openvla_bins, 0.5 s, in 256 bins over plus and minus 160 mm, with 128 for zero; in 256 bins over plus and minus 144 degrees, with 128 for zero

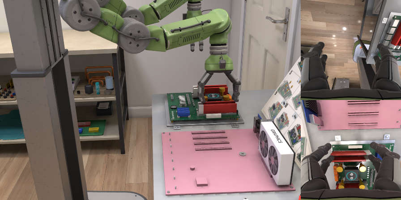R 235 -7 1225, 4 98 17, -100 4 1, 95, tips 18 -56 147, 18 56 147, -18 56 147, -18 -56 147. L 191 -248 1569, 4 91 40, 6 40 -91, 126, tips 18 74 147, 18 -74 147, -18 -74 147, -18 74 147. Base. Camera 588, -4 -91 -41

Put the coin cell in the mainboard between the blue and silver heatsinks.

125 94 109 128 128 128 140 128 138 128 128 117 128 128 117 128 128 140 128 128 128 128 128 128 128 255 128 128 128 128 128 128 128 128 128 128 128 128 128 128 128
